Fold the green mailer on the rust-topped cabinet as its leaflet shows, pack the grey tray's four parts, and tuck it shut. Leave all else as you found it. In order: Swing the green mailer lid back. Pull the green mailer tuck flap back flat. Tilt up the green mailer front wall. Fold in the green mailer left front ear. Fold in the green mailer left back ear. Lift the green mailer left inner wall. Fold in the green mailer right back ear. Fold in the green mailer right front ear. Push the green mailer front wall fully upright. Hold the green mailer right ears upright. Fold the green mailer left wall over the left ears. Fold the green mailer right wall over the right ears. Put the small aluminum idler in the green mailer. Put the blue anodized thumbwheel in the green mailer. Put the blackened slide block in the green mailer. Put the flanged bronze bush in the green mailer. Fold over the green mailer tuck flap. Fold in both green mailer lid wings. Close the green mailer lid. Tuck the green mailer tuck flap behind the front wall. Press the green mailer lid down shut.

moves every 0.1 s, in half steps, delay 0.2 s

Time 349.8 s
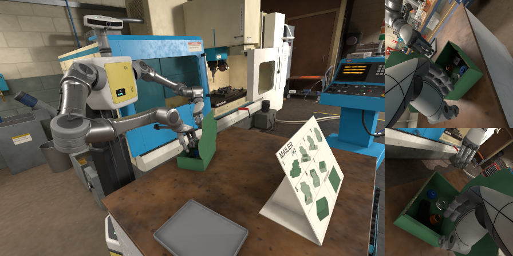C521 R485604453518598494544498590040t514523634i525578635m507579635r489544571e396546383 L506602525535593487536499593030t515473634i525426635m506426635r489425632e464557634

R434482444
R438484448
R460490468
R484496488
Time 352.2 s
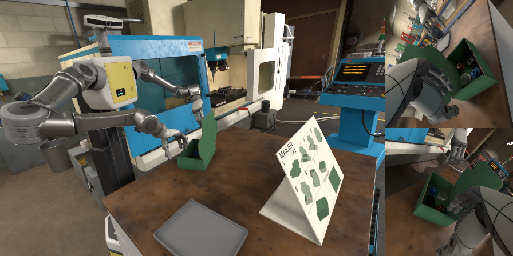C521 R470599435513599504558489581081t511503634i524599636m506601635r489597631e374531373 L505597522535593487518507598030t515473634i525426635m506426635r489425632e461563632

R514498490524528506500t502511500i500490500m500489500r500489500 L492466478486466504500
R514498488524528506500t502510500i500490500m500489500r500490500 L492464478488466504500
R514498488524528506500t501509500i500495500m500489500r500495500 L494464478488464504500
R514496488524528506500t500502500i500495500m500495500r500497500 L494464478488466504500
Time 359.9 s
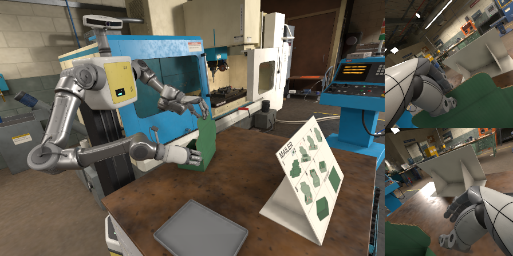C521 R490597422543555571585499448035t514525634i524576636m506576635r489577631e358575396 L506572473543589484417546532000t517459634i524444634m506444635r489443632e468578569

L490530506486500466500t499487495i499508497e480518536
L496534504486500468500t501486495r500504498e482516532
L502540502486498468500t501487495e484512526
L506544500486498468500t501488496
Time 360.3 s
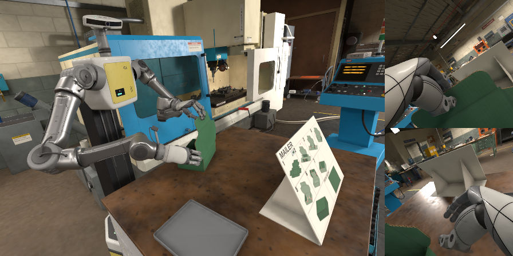C521 R490596422544555571585499448035t514525634i524576636m506576635r489577631e358575396 L502574474565571474434570526000t518456633i525442636m507442636r488441632e464582576

L508546498488500468500t500489497m499509496r501506498
L508550498488500468500t500490497r501506498
L508546498486500468500t501489496
L508544500486500468500t501487495r500504499
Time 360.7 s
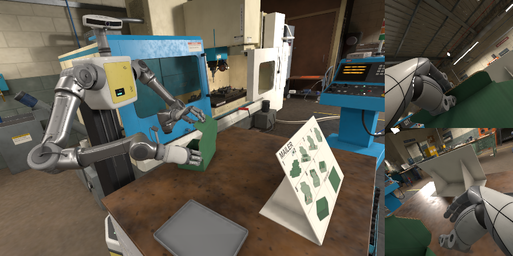C521 R490597422543555571585499448035t514525634i524576636m506576635r489577631e358574396 L503579474580551469453586519000t518455633i525440636m506440637r489440632e462583581

L506534500490502476500t501486494m500509496r500503499
Lt501485494
L502510500500500500500t502485494
L502508500500500502500t502485494
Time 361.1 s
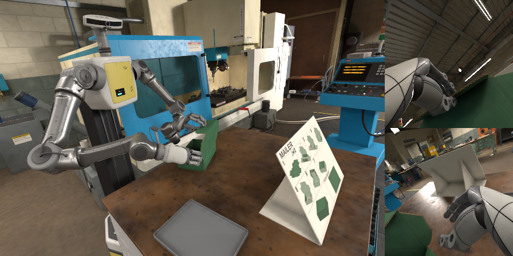C521 R490597422543555571585499448035t514525634i524576636m506576635r489577631e358574396 L505585473589530465472595511001t517457634i525441636m506440637r489441632e461584580

hold
hold
hold
L500514502t501492497i499505498m500505498r500501500
L502522502t500499500i500501500m500501500r500501500
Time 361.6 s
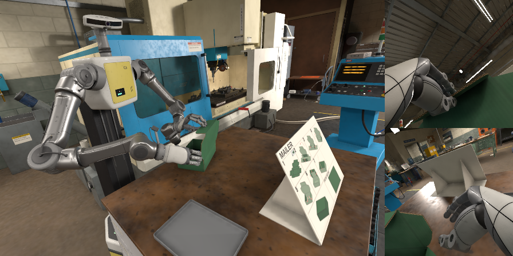C521 R490597422543555571585499448035t514525634i524576636m506576635r489577631e358574396 L505585473589529465473596511001t517457634i525441636m507440637r489441632e461584580

L502526500t500501500i500500499m500501500r500500499e500500496
L504526500i499501499m500501499r500500499e502500494
L504526500t500499499i499502499
L504524500t500499499m500504498r500500499
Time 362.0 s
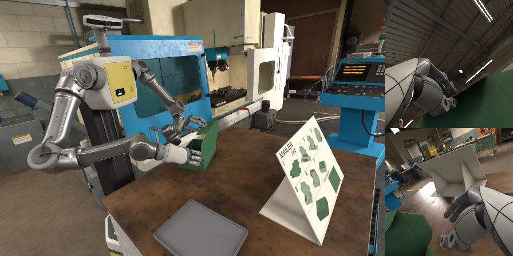C521 R490597422543555571585499448035t514525634i524576636m506576635r489577631e358574396 L505587473589529465473596510008t517460634i526436637m507435639r489439633e460584580

L506522498t500502499i499500499m499503497r500497499
L508522498t499506499i499496498m499501495r500496498
L510522498t498511499i499493497m499500494r500489499
L512520498t498513500i499490497m500496495r500489500
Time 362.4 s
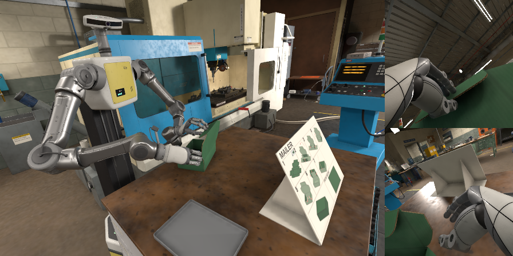C521 R490597422543555571585499448035t514525634i524576636m506576635r489577631e358574396 L506591473589529465473596511017t516463634i526433637m507427640r489436632e460585579

L510518498t499508501i499491498m500497497r500491500
L510516500t500503501i499494499m500500498
L508518500t500499500
L506518500t500499500i501502502m500506499
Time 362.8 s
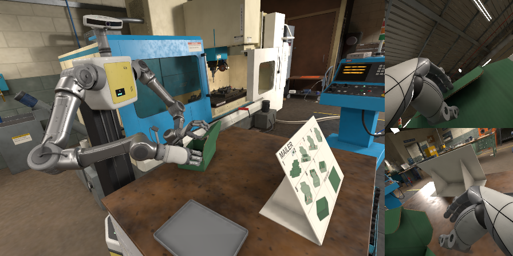C521 R490597422543555571585500448035t514525634i524576636m506576635r489577631e358575396 L508595472589530465472595511039t514476634i524422634m506419634r489424631e460585578

Li501504502m500508499
Lm500509499
Li500504500m500508500
L502502504i500504500m500507500
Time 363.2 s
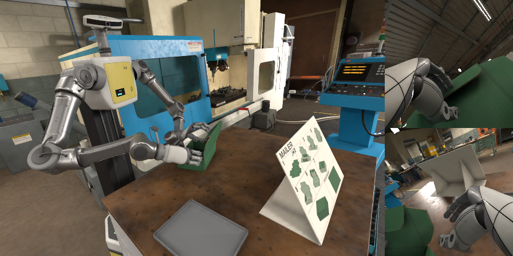C521 R490597422543555571585499448035t514525634i524576636m506576635r489577631e358575396 L508598472589530465472595511040t514475634i525420635m506419634r489422631e459585577

hold
Li501500500
Li500499500m500504500
L500500504
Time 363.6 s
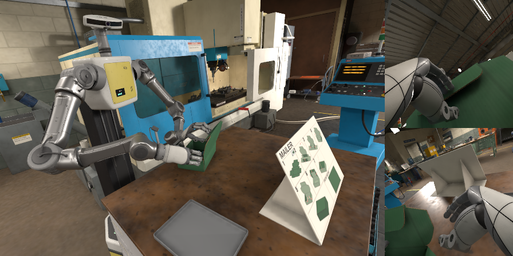C521 R490597422543555571585499448035t514525634i524576636m506576635r489577631e358575396 L508598472589530465472595511035t514476634i525425636m507424635r489422631e459586577

L482490510
L460476520
L444464526500500502500m500502500e492506528
L438460530502500504500m500501500e492506530
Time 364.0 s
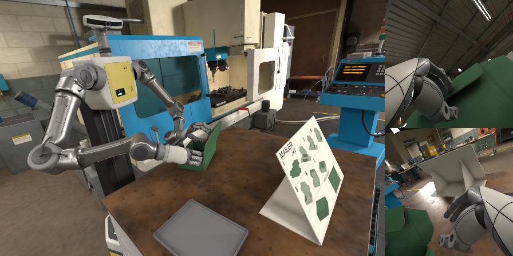C521 R490597422543555571585500448035t514525634i524576636m506576635r489577631e358575396 L508598472589530465472595511035t514475634i525424636m507425635r489422631e459586578

L444458544504500508500
L456458562506500514500m500499500
L473464584506500518500
L487474596506500520500m500498500e493484592
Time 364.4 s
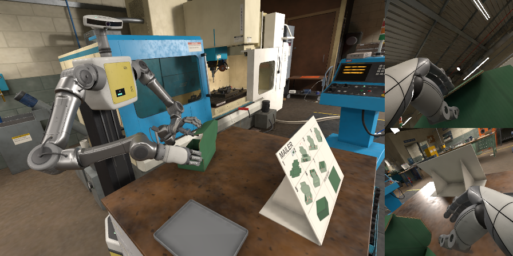C521 R490597422543555571585500448035t514525634i524576636m506576635r489577631e358575396 L495590478587535465468594513034t514475634i525424636m507426635r489422631e456587585

R500498504500500502500 L503486580498500524500m500498500e496482574
R502498504 L516496552486498530500e494488550
R504500502500500504500 L522502536480498534500e492494536
R504500502 L522502532480498534500e494492536
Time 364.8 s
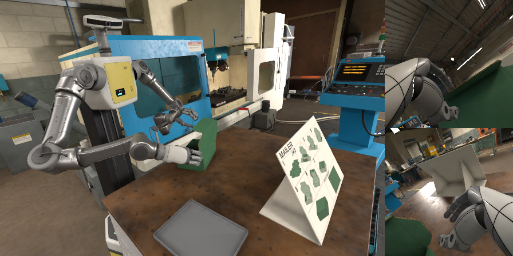C521 R490597422543555571585500448035t514525634i524576636m506576635r489577631e358574396 L491585494582547466456588517035t514475634i525424636m507425635r489422631e455585603

R502498504500500504500 L520502534480500534500
R502496506 L520502536480500532500
R502496506502502502500 L522502536480500532500
R504498506502502502500 L522504536480498534500
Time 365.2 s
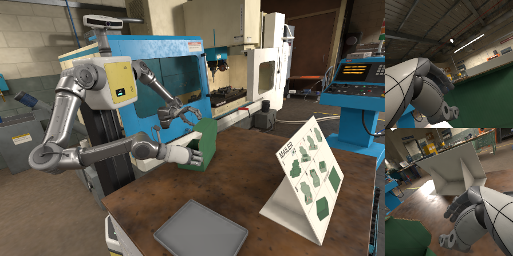C521 R491597422542556571585502448035t514525634i524576636m506576635r489577631e359574396 L496586501568561459435576505035t514475634i525424636m507424635r489422631e453583611

R504498506502500504500 L522504536480498534500e498480540
R502498504500500504500 L522504534480500534500e502474542
R502498504500500504500 L522504534480500534500e500472544
R502498504 L522504536480500532500e498472544
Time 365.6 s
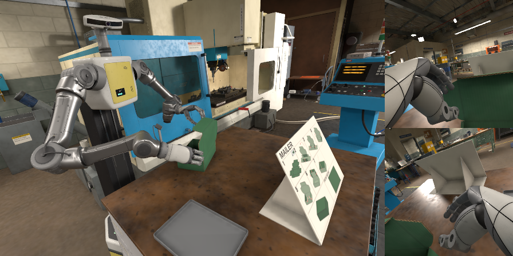C521 R492597423541556572585505448035t514525634i524576636m506576635r489577631e361574396 L500588509550569448417555494035t514475634i525424636m507424635r489422631e451580620

R502498504500500502500 L522504536480500532500
R502498504502500504500 L522504534480500534500
R504496504 L522504534480498534500
R504498504500502502500 L522506536480498534500
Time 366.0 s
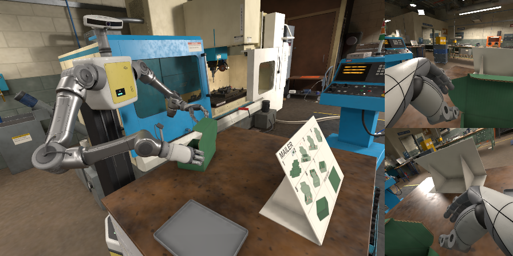C521 R493597423540557572585507448035t514525634i524576636m506576635r489577631e362574396 L504589514534571439407535488035t514475634i525424636m507424635r489422631e451574630

R502498504500502502500 L522506536480500534500e504456542
R502498504502500504500 L524506534482502532500e508452540
R502498504 L534508524484508528500e518450528
R502498502500500504500 L546512510488514522500e532450516
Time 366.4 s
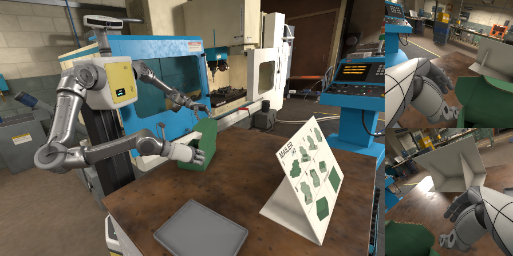C521 R494597424539557572584509447035t514525634i524576636m506576635r489577631e364575396 L508590521517567428402508485036t514475634i525424636m507424635r489422631e450566639

R502498502 L564516494492524514500e554444498
R504498502502500502500 L580518481494534506500e574436480
R504498504502500502500 L588516475494540502500
R502498502500502504500 L586516475496538500500
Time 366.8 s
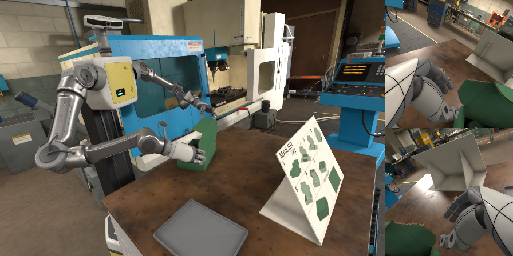C521 R495597425537558572584512447035t514525634i524576636m506576635r489577631e365574395 L517593523496560420401487496036t514475634i525424636m507424635r489422631e456556642

R500498502 L558506484498524498500
R498498502500500500500 L524498496
hold
hold
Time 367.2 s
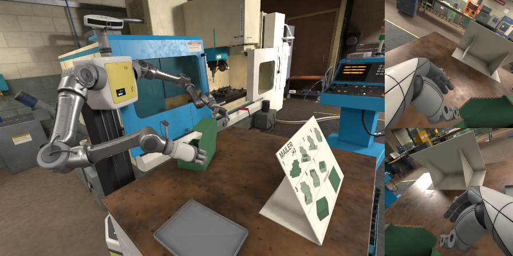C521 R496597425537558572583514447035t514525634i524576636m506576635r489577631e367574395 L533596518475556421403486521036t514475634i525424636m507424635r489422631e473541634

hold
hold
R500500498
L498502498
